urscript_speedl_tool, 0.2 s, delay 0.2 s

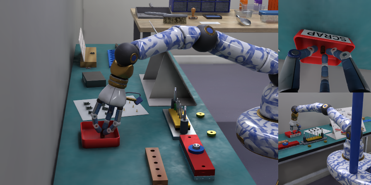R -101 588 1291, -28 95 -11, -13 -16 -98, 20, tips 0 -30 147, 11 6 146, -10 6 146. Base. Camera 623, 1 34 94, 100 -2 0

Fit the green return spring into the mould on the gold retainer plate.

speedl(in_tool([-0.003, 0.005, -0.013, 0.00, 0.00, 0.00]), a=5)
rq_move(215)
set_thumb([0.000, 0.000, 0.000])
set_index([0.000, 0.000, 0.000])
set_middle([0.000, 0.000, 0.000])
set_base([0.000, 0.000, 0.00])
